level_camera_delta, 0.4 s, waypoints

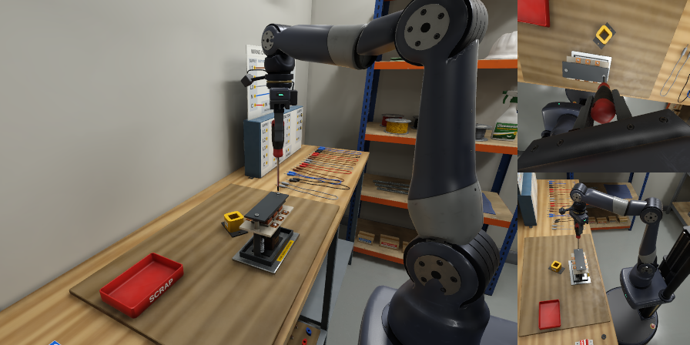R 51 163 704, 0 100 0, 3 0 100, 33. Base. Camera 489, 0 36 93, 100 1 0

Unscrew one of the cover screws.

R500510499500464500467 B500500500
